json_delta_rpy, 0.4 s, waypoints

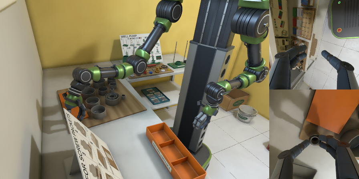R 738 -247 857, 0 0 -100, -98 -20 0, 24, tips 0 -21 145, 12 21 146, -12 21 147. L 218 184 779, 44 -12 -89, -86 22 -46, 40, tips 0 29 145, 12 -28 147, -12 -28 147. Base. Camera 1026 439 1450, -62 -60 -51, -71 70 4

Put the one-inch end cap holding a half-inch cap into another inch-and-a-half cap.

{"right": {"position": {"x": -0.1, "y": 0.0, "z": 0.0}, "grip": 0.33, "thumb": {"thumb_x": 0.0, "thumb_y": -8.6, "thumb_z": 0.0}, "index": {"index_x": 0.0, "index_y": 8.5, "index_z": 0.0}, "middle": {"middle_x": 0.0, "middle_y": 8.1, "middle_z": 0.0}}, "left": {"position": {"x": -0.1, "y": 0.0, "z": 0.1}, "rotation": {"roll": 0.0, "pitch": -0.1, "yaw": 0.0}, "thumb": {"thumb_x": 0.0, "thumb_y": 0.2, "thumb_z": 0.0}, "index": {"index_x": 0.0, "index_y": 0.3, "index_z": 0.1}, "middle": {"middle_x": 0.0, "middle_y": 0.3, "middle_z": 0.1}}, "base": {"forward": 0.1, "left": -0.1, "turn_left": 0.0}}
